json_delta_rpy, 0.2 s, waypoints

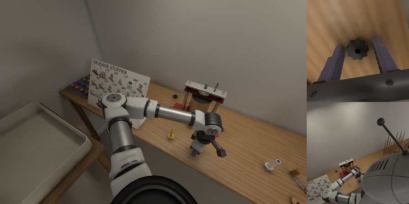R 524 -210 15, 1 -1 -100, -71 70 -1, 48. Base. Camera 251 1 615, 71 1 -70, 1 -100 0

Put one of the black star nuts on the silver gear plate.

{"arm": {"position": {"x": -0.1, "y": -0.1, "z": 0.2}, "rotation": {"roll": 0.5, "pitch": 0.0, "yaw": 0.0}, "grip": 0.07}, "base": {"forward": 0.0, "left": -0.2, "turn_left": 0.0}}
